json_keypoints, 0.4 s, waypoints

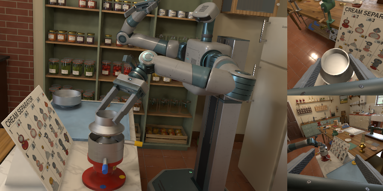R 464 -51 598, 55 77 -33, 73 -63 -27, 128. L 677 608 247, 61 41 -68, 56 -83 0, 83. Base. Camera 801 1526 601, -25 -93 -28, -97 23 9
{"right": {"points": [398.2, -143.9, 636.6, 409.7, -4.7, 617.4, 517.7, -97.8, 577.8]}, "left": {"points": [604.3, 559.8, 328.6, 705.8, 565.5, 246.6, 648.6, 651.2, 246.6]}, "base": [0.0, 0.0, 0.000]}

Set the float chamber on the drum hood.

{"right": {"points": [398.2, -144.4, 636.5, 409.7, -5.2, 617.4, 517.8, -98.3, 577.8]}, "left": {"points": [603.3, 563.7, 316.4, 701.7, 574.6, 234.4, 649.7, 651.3, 234.5]}, "base": [0.0, -0.1, 0.000]}
